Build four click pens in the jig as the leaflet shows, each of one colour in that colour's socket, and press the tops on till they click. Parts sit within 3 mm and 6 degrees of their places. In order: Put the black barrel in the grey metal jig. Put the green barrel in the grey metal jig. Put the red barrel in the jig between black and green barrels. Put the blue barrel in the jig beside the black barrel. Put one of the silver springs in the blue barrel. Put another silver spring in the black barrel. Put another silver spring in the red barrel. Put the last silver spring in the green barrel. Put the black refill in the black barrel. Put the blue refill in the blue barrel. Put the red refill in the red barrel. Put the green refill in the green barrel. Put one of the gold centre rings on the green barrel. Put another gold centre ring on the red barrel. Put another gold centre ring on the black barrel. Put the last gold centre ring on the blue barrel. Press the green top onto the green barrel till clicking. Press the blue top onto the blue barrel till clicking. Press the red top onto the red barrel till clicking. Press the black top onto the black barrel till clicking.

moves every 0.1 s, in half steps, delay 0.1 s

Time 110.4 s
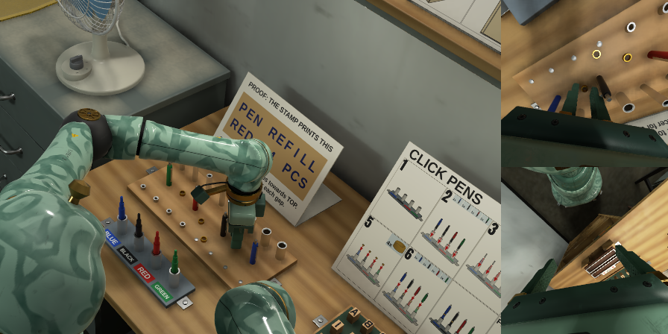C542 R523733378500600500479500598110e539667308 L524786501500600499496501600022e453720497

hold
hold
L499500498500500500487
hold
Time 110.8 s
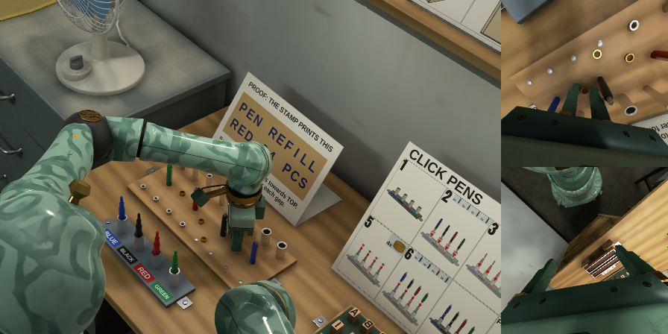C542 R523733378500600500479500598110e539667308 L525787501500600499496501600019e453720496

hold
hold
L500498500500500500497
L500498500500500500504
hold
L497500499
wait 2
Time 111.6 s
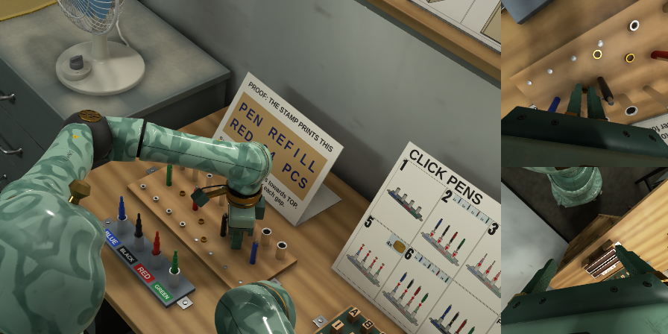C542 R523733378500600500479500598110e539667308 L524787501500600499496501600012e453720496

hold
L500490500
L500476500
L500454500
L498436497
